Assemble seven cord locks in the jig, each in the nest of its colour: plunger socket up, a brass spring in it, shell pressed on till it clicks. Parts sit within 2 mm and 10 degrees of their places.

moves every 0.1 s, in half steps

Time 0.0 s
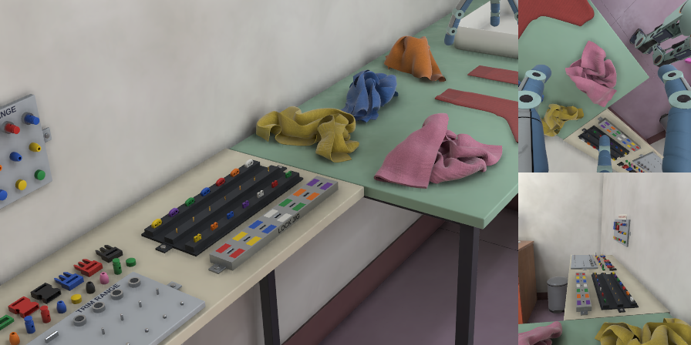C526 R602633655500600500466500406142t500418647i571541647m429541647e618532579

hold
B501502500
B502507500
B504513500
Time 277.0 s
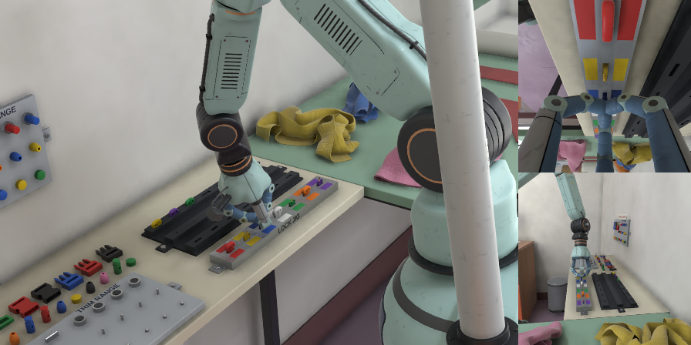C526 R487697598520594528458483589000t500495631i505505632m494504632e500559558

hold
hold
hold
R500508500
hold
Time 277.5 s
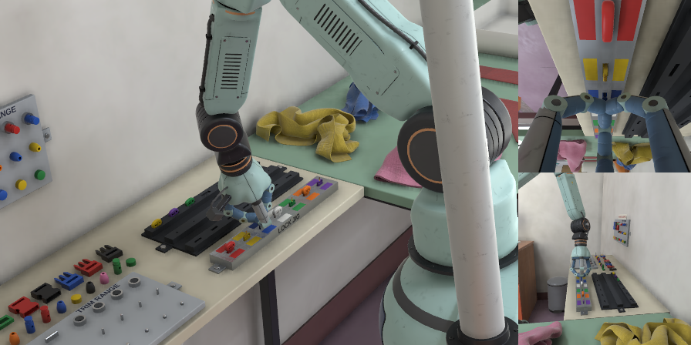C526 R487697598520594528458483589000t500495631i505504632m494504632e500559558

hold
R502506499
hold
hold
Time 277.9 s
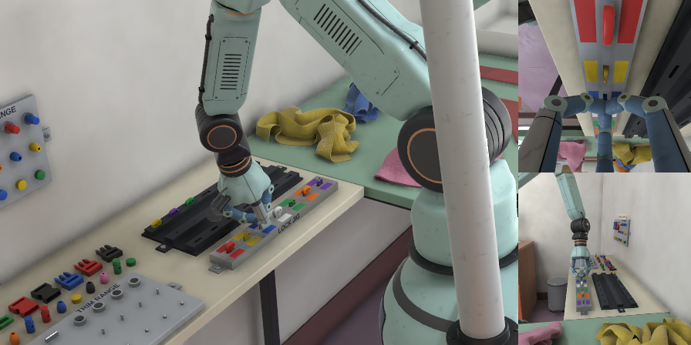C526 R487697598520594528458483589000t500495631i505505632m494504632e500559557

R501506502
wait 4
Rt500517486i478485477m523486477
Rt500513490i482489483m519489483
Rt500509493i487492488m514492488
Rt500505496i492495493m509495493
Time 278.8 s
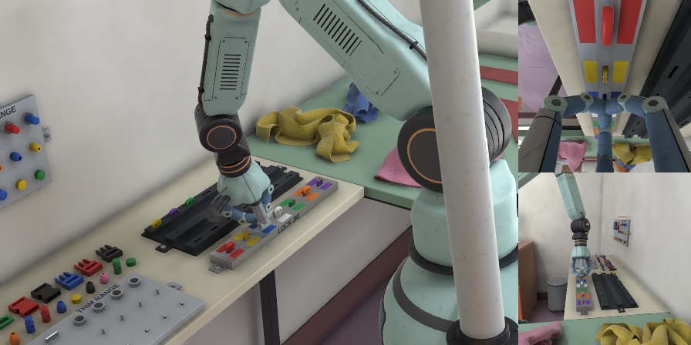C526 R487697598520594528458483589000t500495631i505504632m494504632e500559557

Rt500500499i497498498m504498498
Rt500499500i499499499m502499499
hold
Ri499499499m502499499
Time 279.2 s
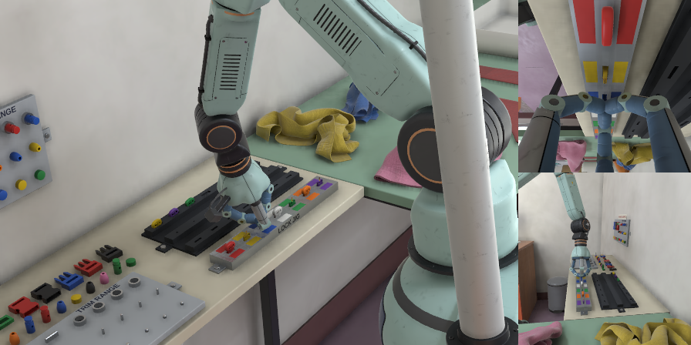C526 R487697598520594528458483589000t500493631i505505631m493504632e500559557

R503502501
R503496501m502499499
R503492501494500506500
R500492500483502512500
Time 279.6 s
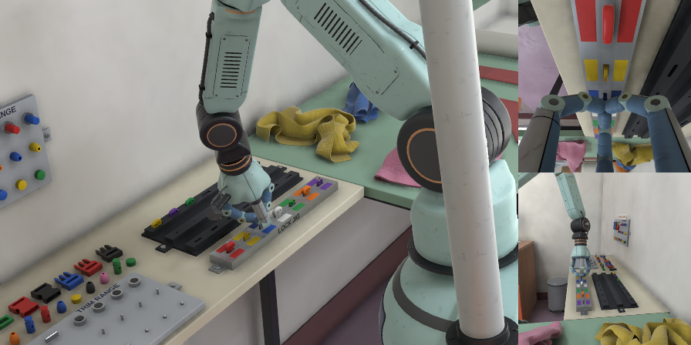C526 R487697598519595526458484589000t500493632i506505632m493504632e501558558

R499494498476500516500
R497496497474500518500
R497500499476500518500
R498504501480500517500
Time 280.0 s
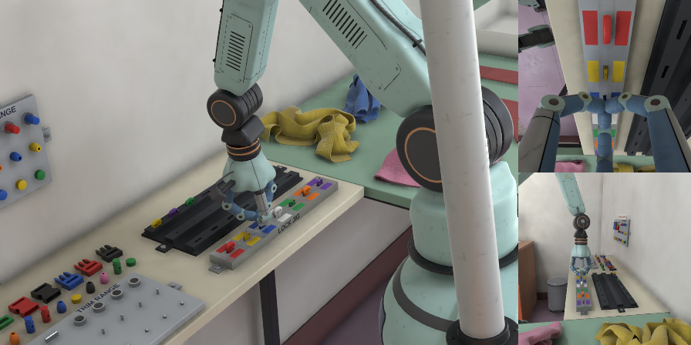C526 R486696597507599508460495592000t500493632i506505632m493504632e507556562

R500506500488500510500
R500508500
R500508500
R500506500498500501500
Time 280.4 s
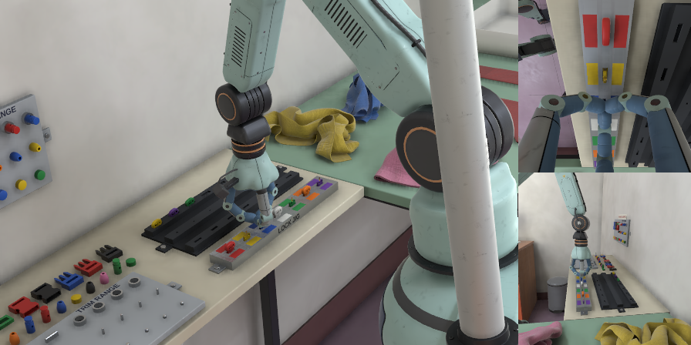C526 R486697597502600503460498592000t500493631i506505632m493504632e508556564

R500508500
R500510500
hold
hold
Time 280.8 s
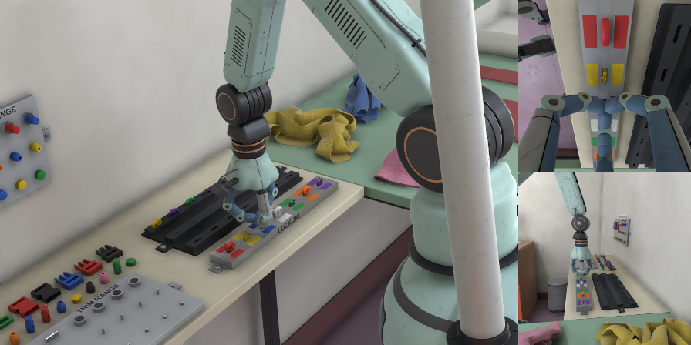C526 R486697597502600503460498592000t500493631i506505631m493504631e508557564

hold
R499508498
hold
R499508496i497499499
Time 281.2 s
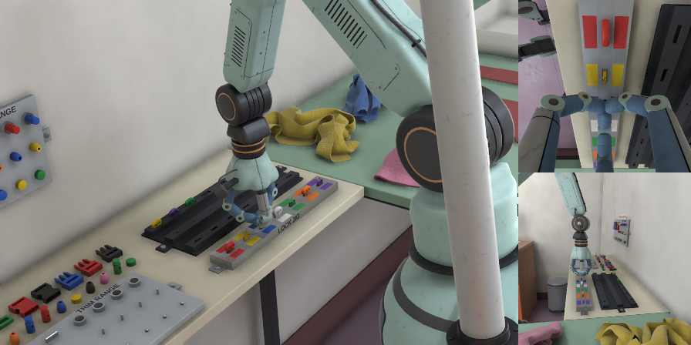C526 R486697597502600503460498592000t500493631i506505631m493504631e508556564

hold
hold
hold
hold
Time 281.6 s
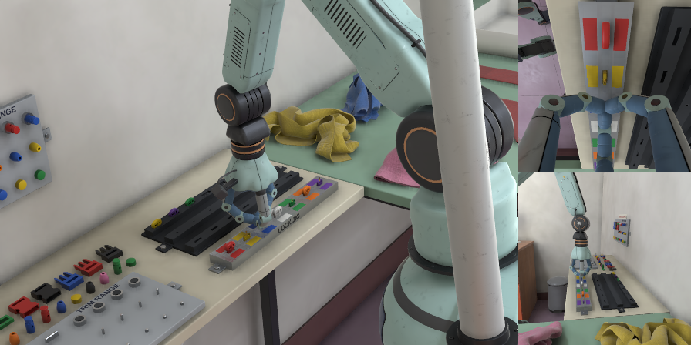C526 R486697596502600503460498592000t500493631i506505631m493504631e507557564

hold
hold
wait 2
R499506498
hold
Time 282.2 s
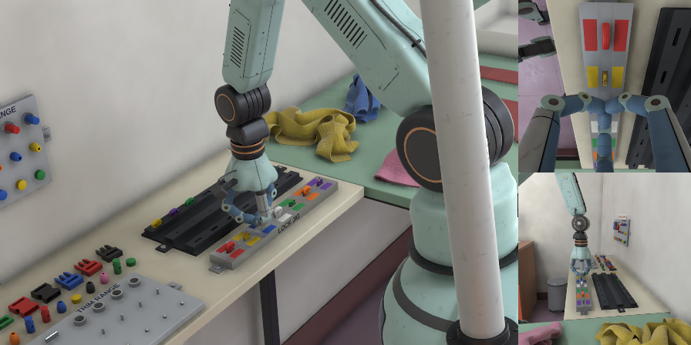C526 R485697596502600503460498592000t500493631i506505631m493504631e507556564

hold
R500506500
hold
hold
